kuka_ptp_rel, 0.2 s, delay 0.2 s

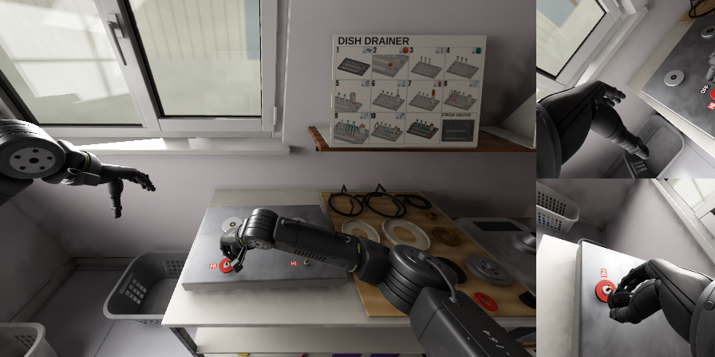R joints 70 3 -83 96 55 -62 25, 413 196 894, 1 2 -100, 38 93 2, 30, tips 13 11 105, 21 54 105, 5 55 106, -9 34 48, -18 34 44. L joints -67 79 95 125 87 -81 24, 386 419 1086, 0 0 -100, -100 0 0, 81, tips 13 10 103, 18 -89 104, 3 -90 105, -11 -90 102, -24 -88 86. Torso joints 686. Base. Camera 138 27 1375, 81 19 -56, 23 -97 0

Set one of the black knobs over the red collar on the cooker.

R: PTP_REL {A1 0.01, A2 0.01, A3 0.00, A4 0.08, A5 -0.04, A6 -0.03, A7 0.06}
R: GRIP(15.9)
R: SET_thumb({thumb_x 1.3, thumb_y 0.3, thumb_z -0.1})
R: SET_index({index_x -1.2, index_y -0.6, index_z -0.9})
R: SET_middle({middle_x 0.7, middle_y -1.4, middle_z -0.7})
R: SET_ring({ring_x -0.3, ring_y 1.3, ring_z -1.5})
R: SET_little({little_x -0.5, little_y 1.5, little_z -1.3})
L: PTP_REL {A1 0.02, A2 -0.05, A3 0.04, A4 0.06, A5 0.02, A6 -0.03, A7 0.00}
SET_base({forward -1.7, left 5.1, turn_left 0.12})
